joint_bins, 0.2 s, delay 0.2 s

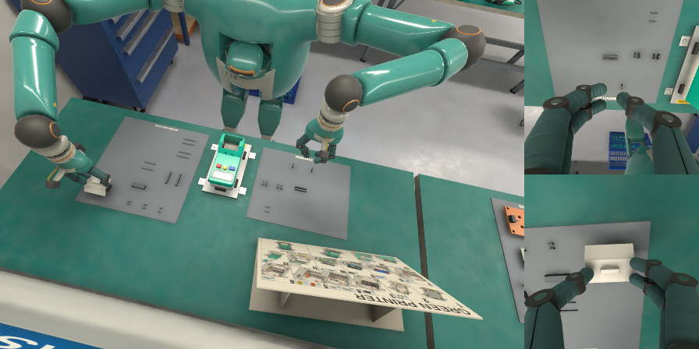R joints 101 66 -95 71 -76 72 -66, 590 -344 57, 0 0 -100, 0 -100 0, 45, tips 0 -31 145, 12 31 147, -12 30 147. L joints 106 86 -79 122 -77 84 -31, 411 262 168, 0 0 -100, 0 -100 0, 12, tips 0 15 146, 12 -14 147, -12 -14 147. Torso joints 440. Base. Camera 815 156 761, -46 -3 -89, -21 98 8

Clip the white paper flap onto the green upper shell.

134 132 128 156 123 129 153 61 128 128 128 128 128 128 128 128 128 128 128 128 128 128 128 128 24 128 128 128 128 128 128 128 128 128 128 128 128 128
